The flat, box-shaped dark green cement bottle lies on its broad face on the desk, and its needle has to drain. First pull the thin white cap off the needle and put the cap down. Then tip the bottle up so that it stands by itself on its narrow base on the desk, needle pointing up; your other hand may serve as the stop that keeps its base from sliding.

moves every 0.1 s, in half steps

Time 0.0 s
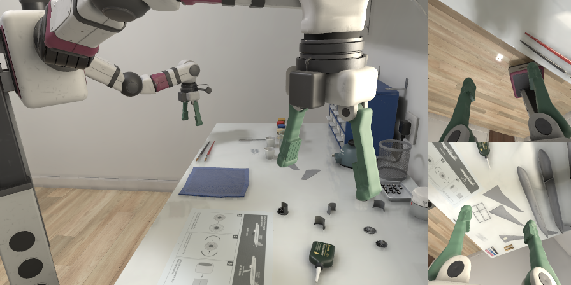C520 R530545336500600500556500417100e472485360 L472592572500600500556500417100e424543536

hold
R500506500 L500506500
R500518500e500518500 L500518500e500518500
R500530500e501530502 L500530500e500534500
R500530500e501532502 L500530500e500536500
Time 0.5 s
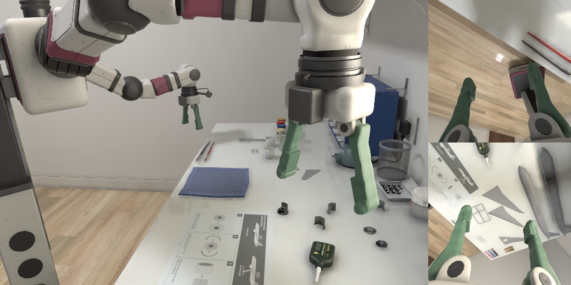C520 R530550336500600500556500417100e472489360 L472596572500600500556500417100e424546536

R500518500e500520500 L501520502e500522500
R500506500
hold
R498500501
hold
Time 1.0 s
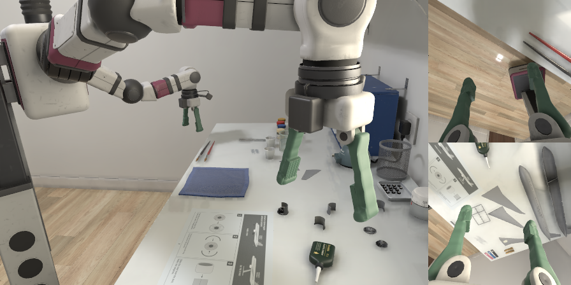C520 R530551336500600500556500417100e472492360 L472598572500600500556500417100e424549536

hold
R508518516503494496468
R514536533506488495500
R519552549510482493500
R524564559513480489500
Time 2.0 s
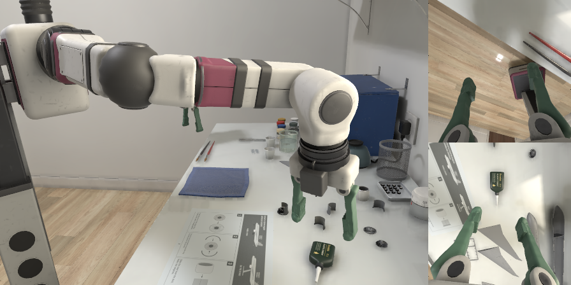C520 R540580362512597520579503439068e472513358 L472598572500600500556500417100e424549536

R526568563512478488500
R526568563512478488500 L500500500
R522564560513478489500
R520552550509482491500
R516540537507486492500
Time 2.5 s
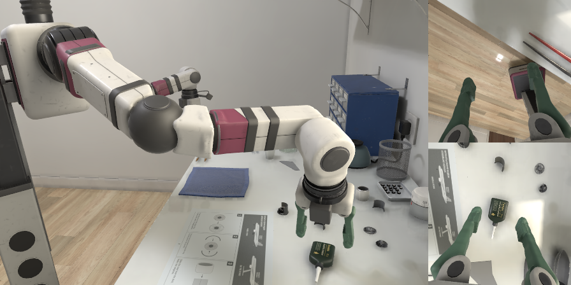C520 R547596378515593533590501456068e476533366 L472598572500600500556500417100e424549536

R508522521
hold
hold
hold
hold
hold
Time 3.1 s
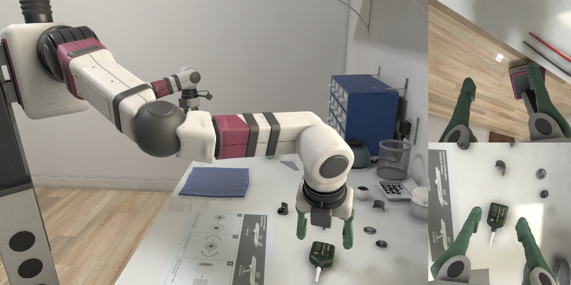C520 R547598380516593534591500458068e477536369 L472598572500600500556500417100e424549536

R499516503
R499530503
R499534503
R500532504
R500526504
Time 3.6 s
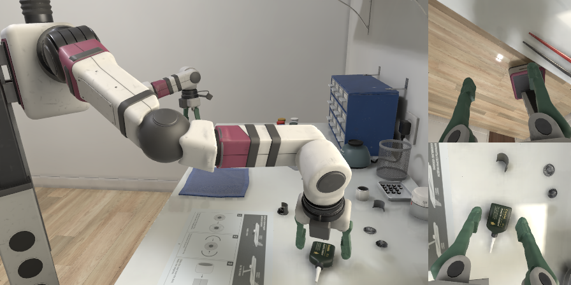C520 R547605380516593534591500458068e478540372 L472598572500600500556500417100e424549536

R499518503500500500467
R500510500
R500506500
hold
hold
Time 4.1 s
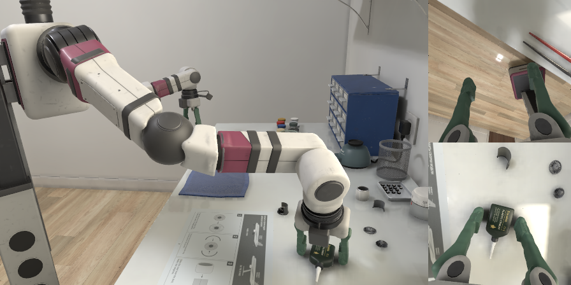C520 R547608381516593534591500458058e479542374 L472598572500600500556500417100e424549536

hold
hold
hold
R500500500
hold
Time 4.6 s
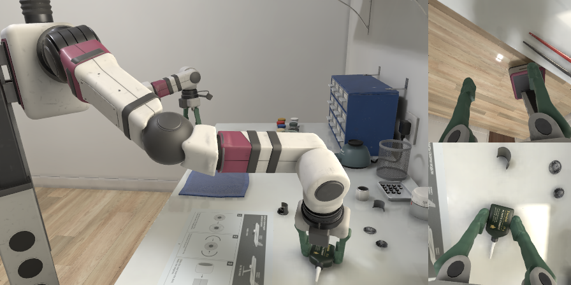C520 R547608381516593534591500458043e479542374 L472598572500600500556500417100e424549536

hold
R499480503 L507494488496504497460
R498462510500504500500 L516488472492506493460
R494456529501510502500 L522484463490508489460
R488456554504518505500 L527482456488512488500
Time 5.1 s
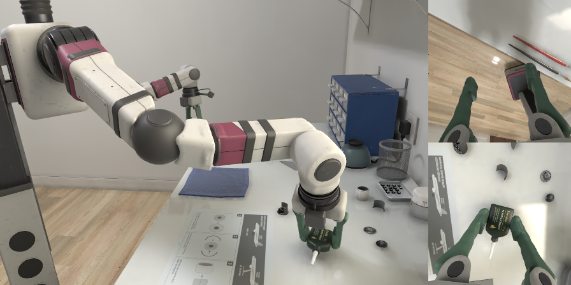C520 R546601385517593533588501452043e476539369 L476595566506600494551492414089e424550534

R485466580506526508500 L530480452487514486460
R483478599509532509500 L530480452487512486460
R481482609509536509500 L530480452485512487460
R482482611508536512500 L530480452485512487460
R482482611508536512500 L528480453487512486468
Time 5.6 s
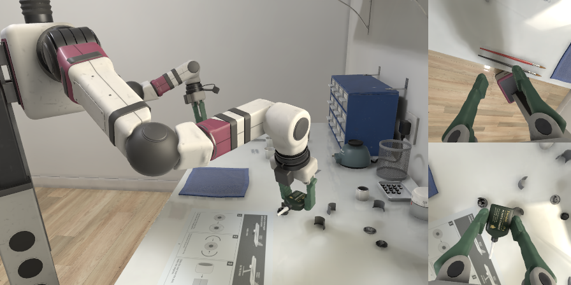C520 R542594413519592533568512428043e473545370 L485590552517597480538475411045e425550531

R481484609509536509500 L528480453487512486500
R481484609509536509500 L530480452487512486500
R483482608507536510500 L530478452487512486500
R483482608507536510500 L530478452485512487500
R483484608507536510500 L528480453485512487500
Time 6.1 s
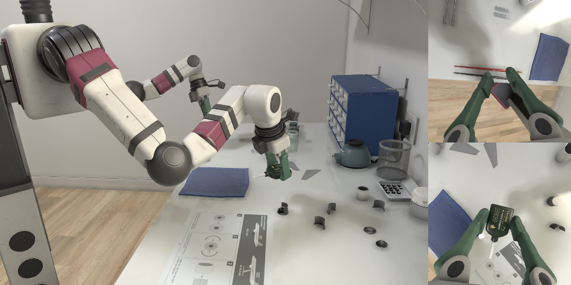C520 R537590443523592532538522410043e475560393 L493584539525590466524460412026e427550528

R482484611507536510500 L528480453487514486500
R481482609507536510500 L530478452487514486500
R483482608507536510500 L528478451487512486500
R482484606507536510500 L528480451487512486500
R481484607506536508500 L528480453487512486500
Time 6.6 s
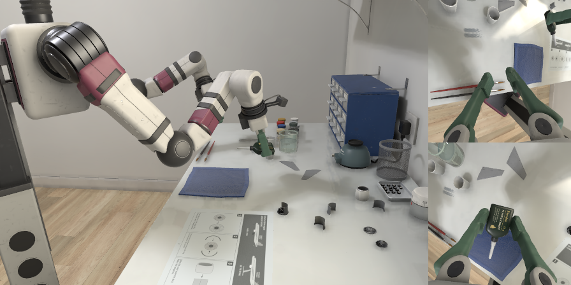C520 R532585474525592530502530405043e473566428 L501578525531582451507447415026e430548526

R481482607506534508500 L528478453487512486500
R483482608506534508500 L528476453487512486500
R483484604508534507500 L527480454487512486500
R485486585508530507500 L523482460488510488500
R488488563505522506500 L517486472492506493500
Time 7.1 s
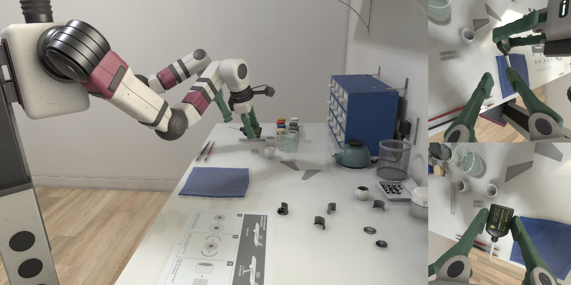C520 R527581501526593527471535411043e468558454 L509573514534572439492438422026e433544523

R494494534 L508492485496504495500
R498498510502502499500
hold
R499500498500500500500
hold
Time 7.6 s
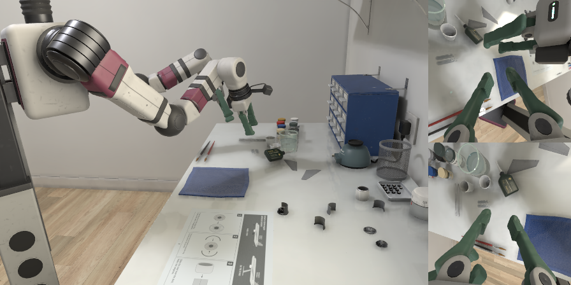C520 R527581503527593527468535412035e467557458 L509572512534570438490437423026e434543523

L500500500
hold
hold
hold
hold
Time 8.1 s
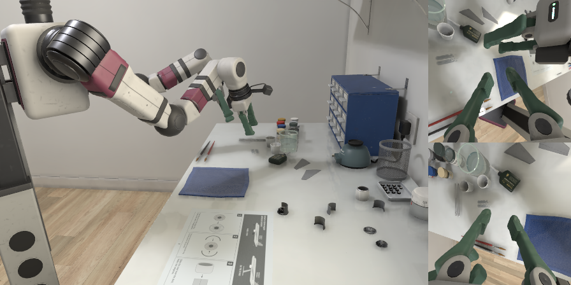C520 R527581503527593527468535412035e467557458 L509572512534570438490437423026e434543523

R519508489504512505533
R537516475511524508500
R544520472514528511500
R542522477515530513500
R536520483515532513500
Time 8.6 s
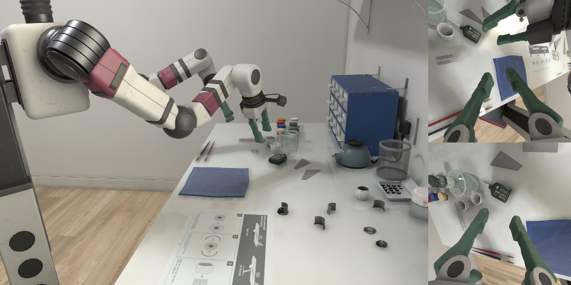C520 R537586498525592531445539426047e474556451 L509572512534570438490437423026e434543523

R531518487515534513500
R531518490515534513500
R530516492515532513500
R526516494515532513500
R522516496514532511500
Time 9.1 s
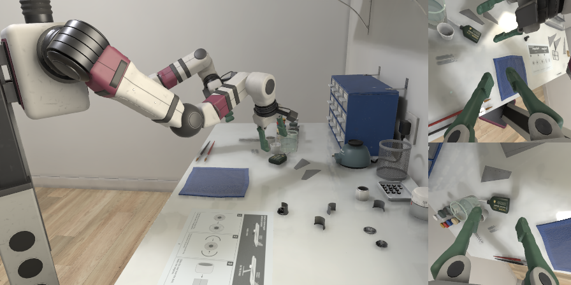C520 R545591495524590536421539453068e479554446 L509572512534570438490437423026e434543523

R518514500512532512500
R516512501513532514500
R514512502515532513500
R514512502515532513500
R511510504515532513500
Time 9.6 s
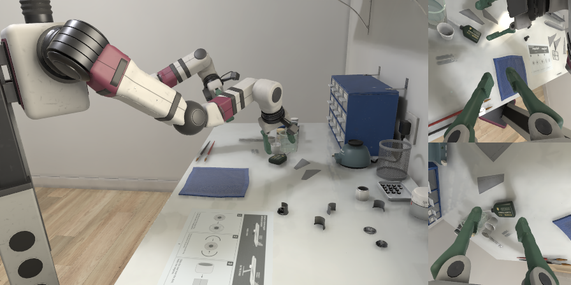C520 R549594496524588541406532486068e481552445 L509572512534570438490437423026e434543523

R510508506514532511500
R506508508514532511500
R504506509515532513500
R502508508513534514500
R503506510515534513500
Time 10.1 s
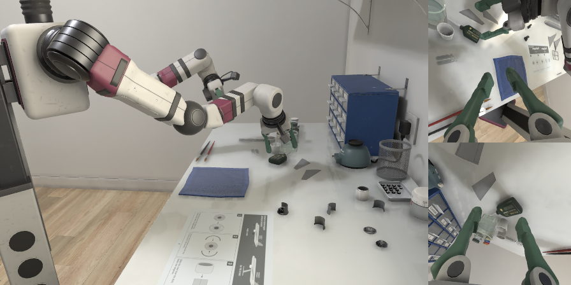C520 R551596498527585544404520520068e481553446 L509572512534570438490437423026e434543523

R501504511515532513500
R498502510515532513500
R498502510515532513500
R496502511512530512500
R495502509511526510500
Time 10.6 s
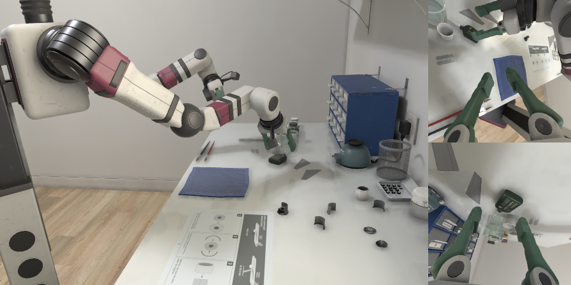C520 R550597501531583547413504550068e479554446 L509572512534570438490437423026e434543523

R496500506511520508500
R497500504504512505500
hold
hold
hold
R502516504500502500500
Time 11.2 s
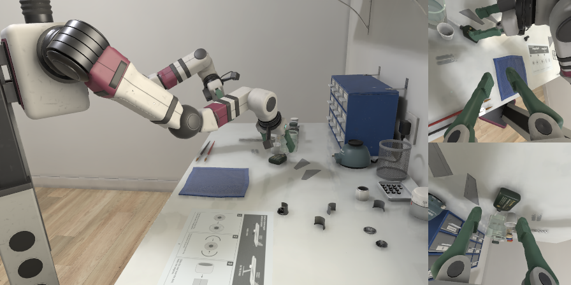C520 R550597502532582547417500556068e478555447 L509572512534570438490437423026e434543523

R504532509
R503536512500504500500
R503532510
R503526505
R502520504500502500467
